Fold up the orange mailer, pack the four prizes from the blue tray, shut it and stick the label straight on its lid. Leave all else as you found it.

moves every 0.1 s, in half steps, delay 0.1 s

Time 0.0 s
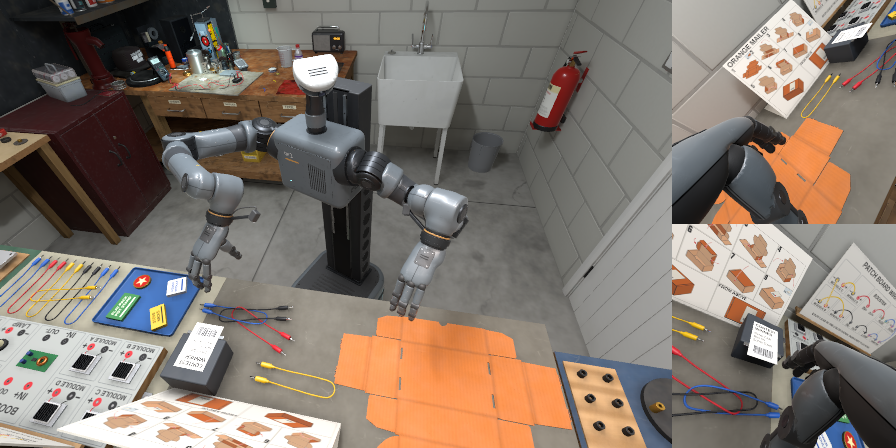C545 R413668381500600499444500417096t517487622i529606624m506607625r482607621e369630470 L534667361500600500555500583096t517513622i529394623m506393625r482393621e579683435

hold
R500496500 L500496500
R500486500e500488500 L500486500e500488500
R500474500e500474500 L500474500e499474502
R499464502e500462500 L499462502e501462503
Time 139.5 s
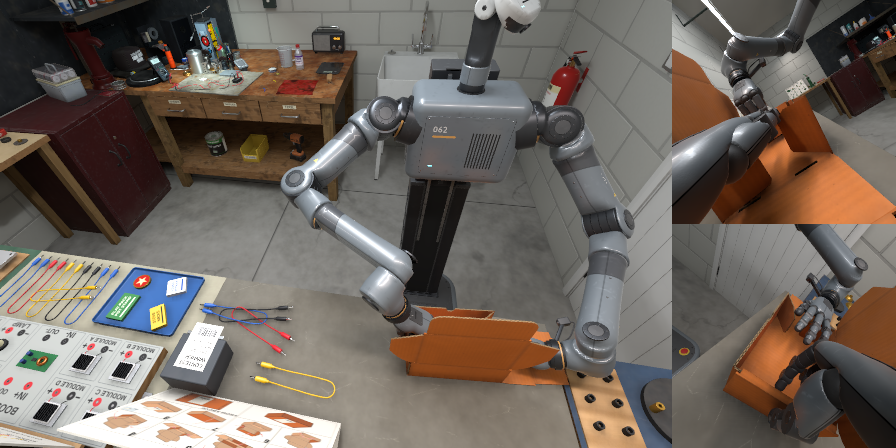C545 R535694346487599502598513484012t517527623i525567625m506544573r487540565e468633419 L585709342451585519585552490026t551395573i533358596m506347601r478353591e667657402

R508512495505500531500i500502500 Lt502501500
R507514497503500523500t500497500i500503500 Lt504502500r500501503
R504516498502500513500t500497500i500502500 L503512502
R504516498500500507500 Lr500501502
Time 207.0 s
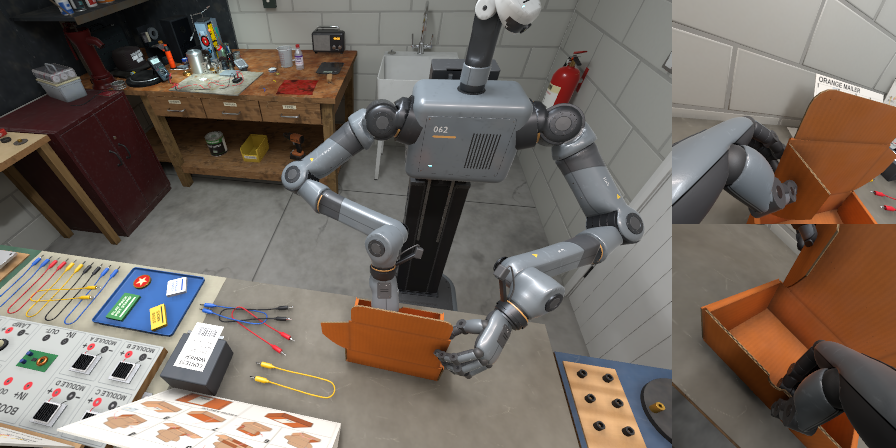C545 R523698365503597522495522403000t517537623i524551624m506549623r488545619e463646447 L546668327420557518522500598023t516470622i526431624m506431624r485428621e664651393

L480502498e486506496
L483502497t501495499i500504500m500502500e488506497
L486502496m500502500
L486504496i500502500
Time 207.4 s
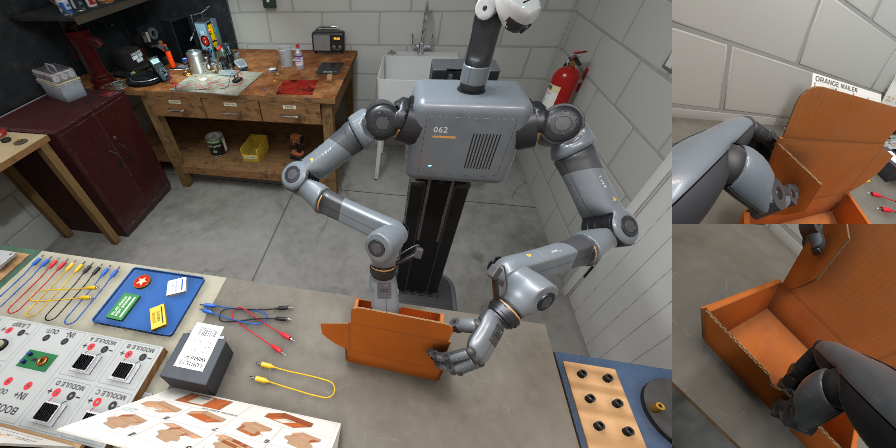C545 R523698365503597522495522403000t517537623i524551624m506549623r488545619e463647447 L543668327420557518522500597023t516470623i525432624m506430624r486433621e661653393

L486504496t501497500i500502500m500502500r500501500
L486502496
L489502496t501496500i500503500m500502500
L490502494t501495499i500504499m500503500r500501500
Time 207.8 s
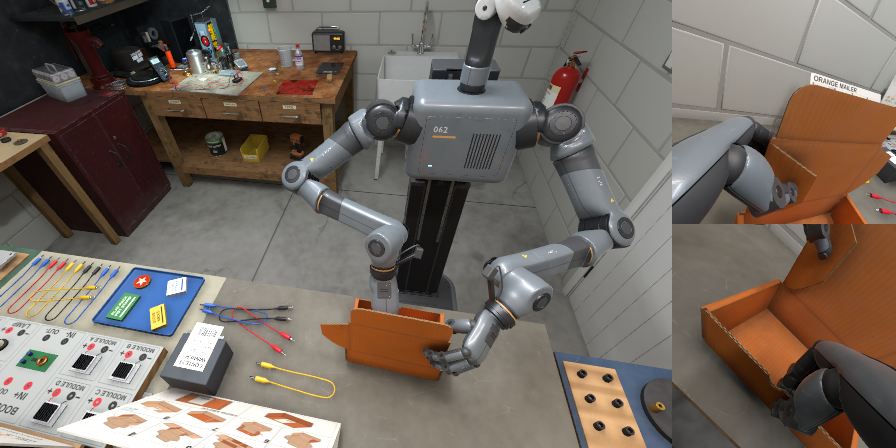C545 R523698365503597522495522403000t517537623i524551624m506549623r488545619e463647447 L541668327420557518522500597019t516468623i525433625m506432624r486433621e659653392

L492502493t501493499i500505499
L492502493t501493498i500505499m500503499r500501500
L495502492t502492498i500505499m500503499r500501500
L495502492t502492498i500505499r500502500
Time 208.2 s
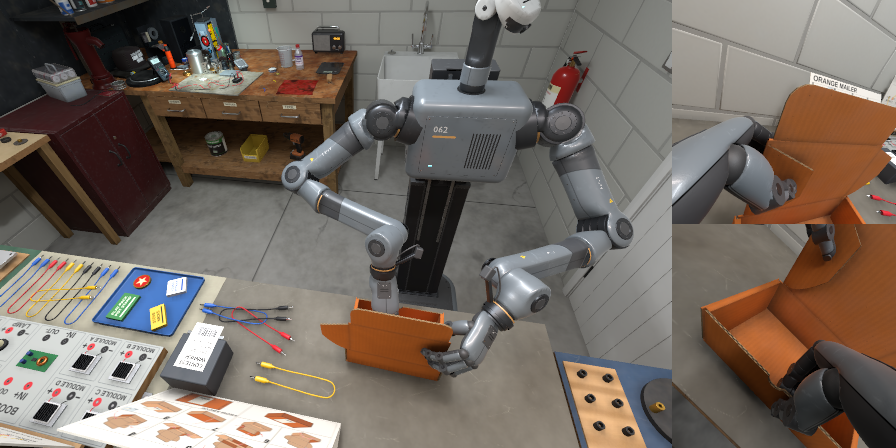C545 R523698365503597522495522403000t517537623i524551624m506549623r488545619e463647447 L539668326420557518522500598011t516464622i525437624m506436624r486434621e658653392

L499502495t501492498i500505499m500503500
Lt501492498i500505499
Lt501492497i500506498m500503499r500502499
Lt501491497i499507498m500503499
Lt501490496i499508497m500504499
Lt501489496
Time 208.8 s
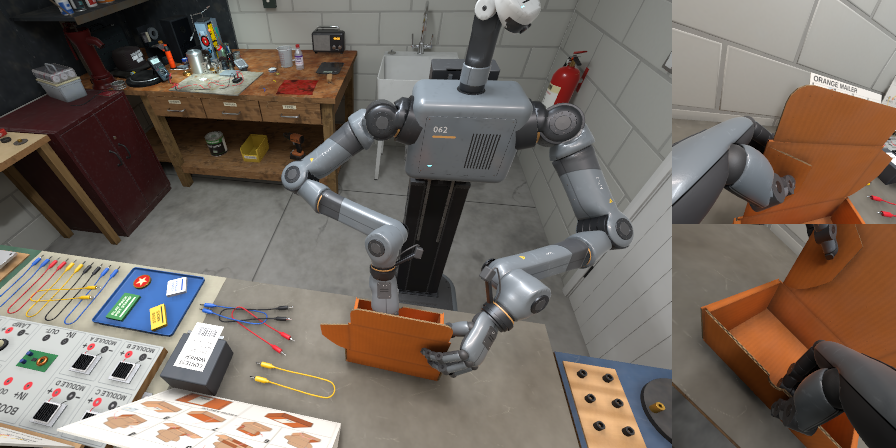C545 R523698365504597522495522403000t517537623i524551624m506549623r488545619e463647447 L539668326420557518522500598004t517460622i525440624m506439623r486437620e657653391

Lt501488495i499509497
Lt501486495m500504499
Li499510497
Lt501489496i499508498m500503499
Lt501496498i500503499m500501499
Lt500501500i500499500m500499500r500499500
Lt500501500m500498500r500498500
Lt500502500i500498500m500498500r500497500
L498504496t500502500i500497500m500497500r500497500
Lt500507500i501494500m500494500r499494500
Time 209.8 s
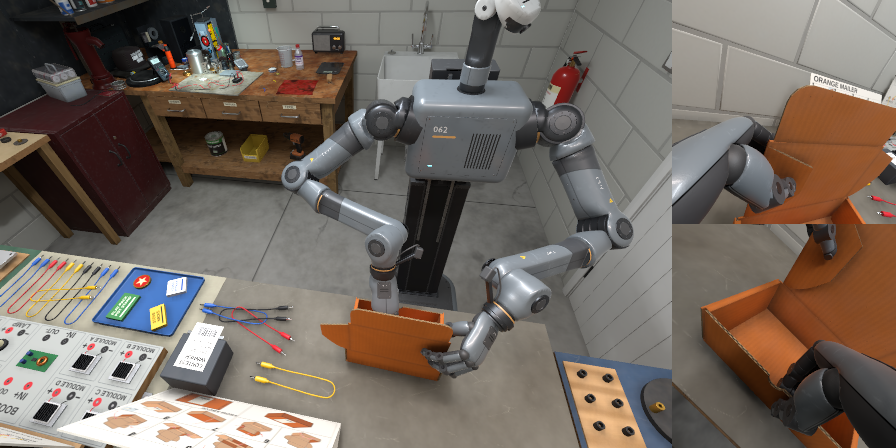C545 R523698365503597522495522403000t517537623i524551624m506549623r488545619e463647447 L539668326420557518522500598009t516463622i525438624m506438624r486435620e658653391

Lt500517501i501487500m500489501r499489501
L495502497t501526501i502483501m500484501r499484501
Lt501530499i502483500m500484500r499486501
Lt501524498i501491500m500489500r499490500
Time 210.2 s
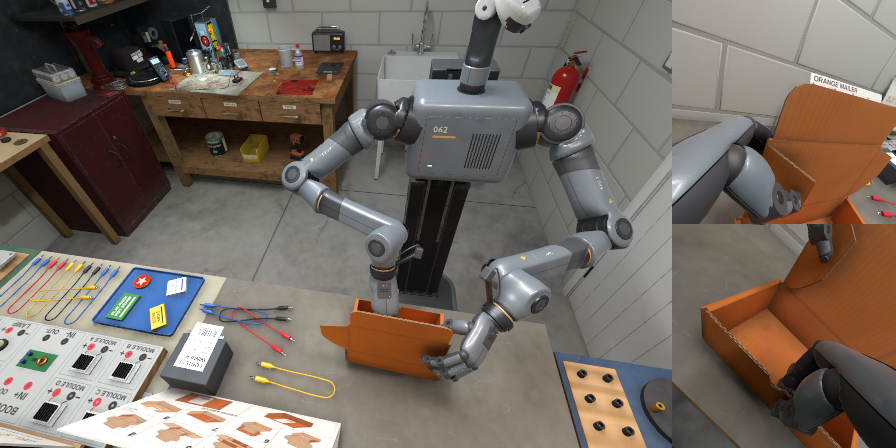C545 R523698365503597522495522403000t517537623i524551624m506549623r488545619e463647447 L539668326420557518522500598044t517484623i526422625m506424625r485422621e657653391

Lt501516498r500496500
L499502497t501507499r500499500
Lt501500500
L500502496t500495500
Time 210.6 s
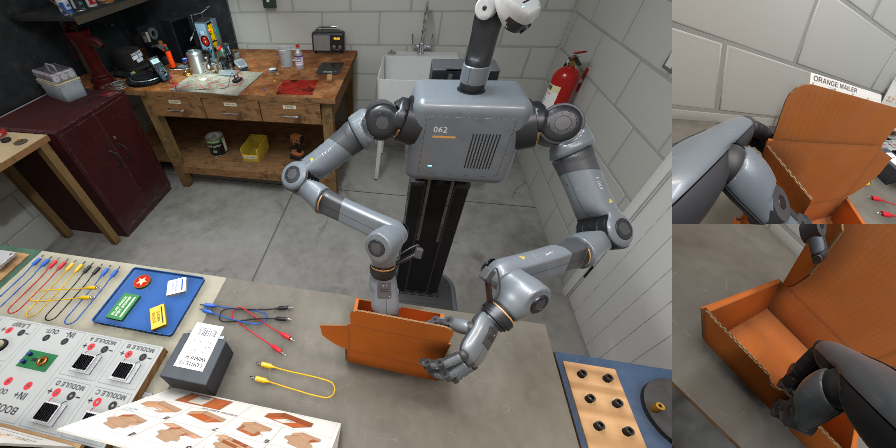C545 R523698365503597522495522403000t517537623i524551624m506549623r488545619e463647447 L539668326420557518522500598071t518504621i527417624m506416625r484415621e657653391

L502502497t500492501
L505502499t500491501
L510504499t499492501
L514502499t499493500
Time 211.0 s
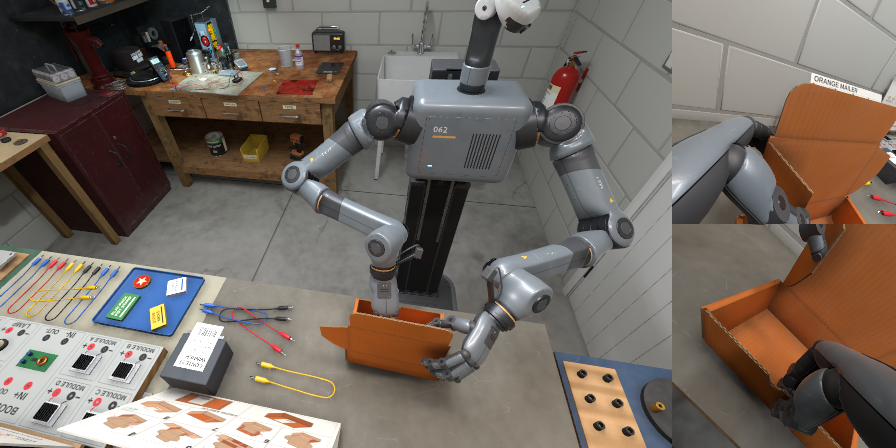C545 R523698365504597522495522403000t517537623i524551624m506549623r488545619e463647447 L540668326420557518522500598063t518496622i527417624m506416625r484416621e658653392

L517502499t499495500
L521502496t500496500
L524502496t500497500
L528502496t500499501
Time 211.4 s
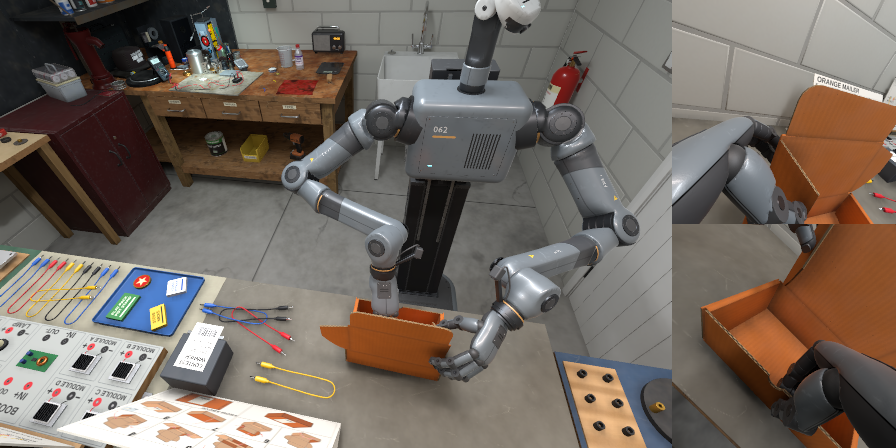C545 R523698365504597522495522403000t517537623i524551624m506549623r488545619e463647447 L545668326420557518522501598058t517490623i527417624m506416625r484416621e662652393

L532502494t500500501
L538502490t500501501
L549504488
L557504487t500497500i500503500m500503500r500503500
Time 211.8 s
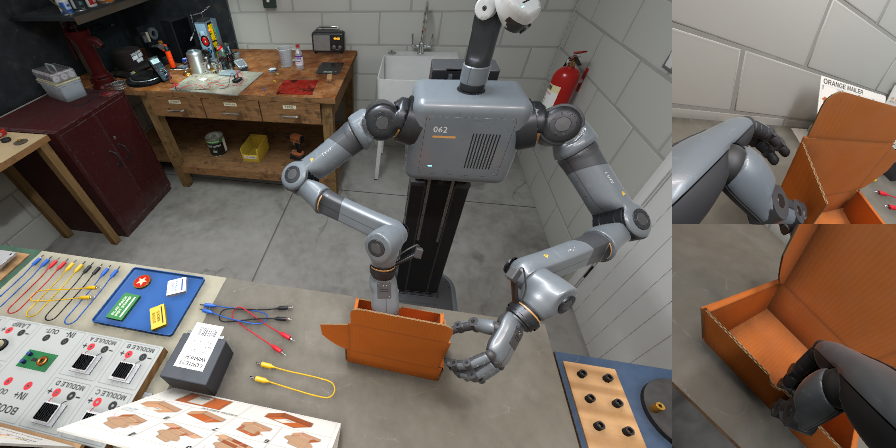C545 R523698365504597522495522403000t517537623i524551624m506549623r488545619e463647447 L553668325420557518522501598058t517490623i527417624m506416625r484416621e668650395

L567502486502492501500t500494500i500504500m500502500
L564502487500486500500t500498500i500502500m500502500r500502500
L539502493501490498500t500493500i500504500m500502500r500501500
Lt500501500i500499500m500501500
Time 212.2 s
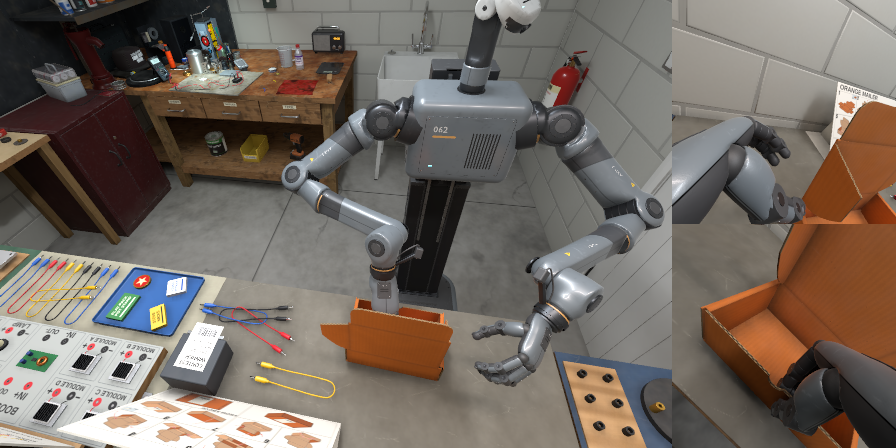C545 R523698365503597522495522403000t517537623i524551624m506549623r488545619e463647447 L567668323419557513516501599051t517487624i527420624m506418625r484418621e677647400

Li500499500
hold
Rt503527488i499485493m500494497r500499499 L501502498500502500500
Rt501510497i500495498m500498499r500499500 L512502507495506497500
